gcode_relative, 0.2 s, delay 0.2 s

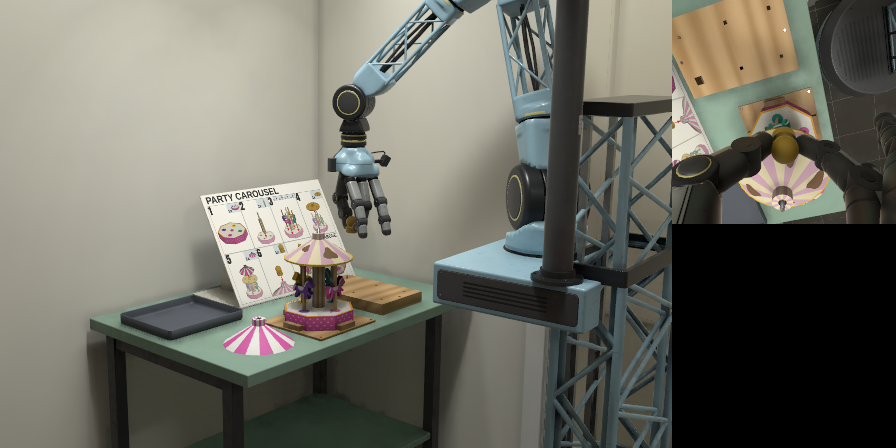R 542 4 233, 1 0 -100, -93 36 -1, 19, tips 0 -22 175, 30 98 175, 0 21 177, -30 95 177. Camera -665 1568 618, 61 -76 -19, -78 -63 1

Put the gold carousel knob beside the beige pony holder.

G91 G1 X10.3 Y-34.5 Z-29.0 A0.0 B-0.4 C-2.8 S4.9
